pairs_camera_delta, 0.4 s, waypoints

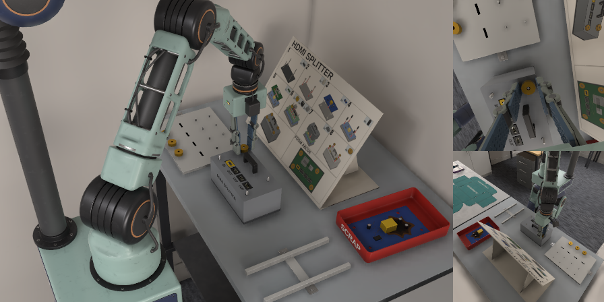R 46 -20 1597, 0 76 65, 89 -30 35, 31. Base. Camera 1970, 0 -77 -64

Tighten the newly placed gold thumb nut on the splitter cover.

position x=+0 y=+0 z=+0 rotation rx=+0.0 ry=-14.4 rz=-12.7 | base forward=+0 left=+0 turn_left=+0.0
